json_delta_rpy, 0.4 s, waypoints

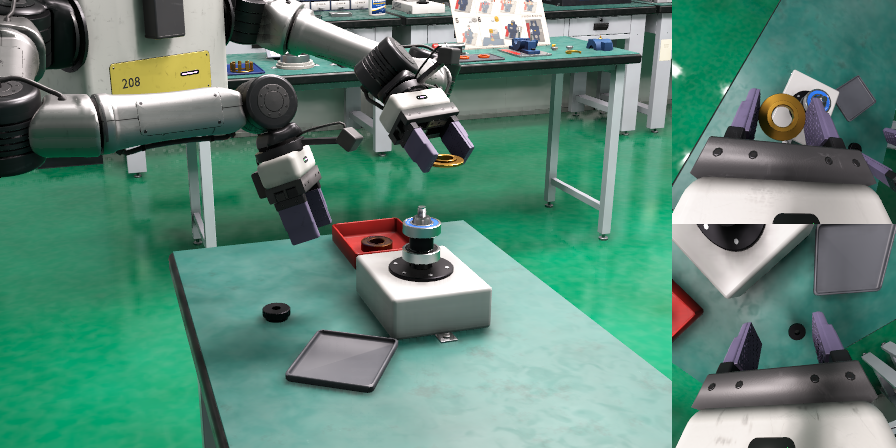R 555 -111 130, 34 13 -93, 53 -85 8, 64. L 636 80 205, 79 -18 -59, -23 -97 0, 55. Base. Camera 1361 -901 521, -65 68 -33, 73 69 -2

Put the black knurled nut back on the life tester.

{"right": {"position": {"x": -21.6, "y": -34.8, "z": -50.7}, "rotation": {"roll": -6.0, "pitch": 13.9, "yaw": 4.7}}, "left": {"position": {"x": 24.2, "y": -75.6, "z": -20.7}, "rotation": {"roll": -0.3, "pitch": -1.0, "yaw": -6.7}, "grip": 0.48}}
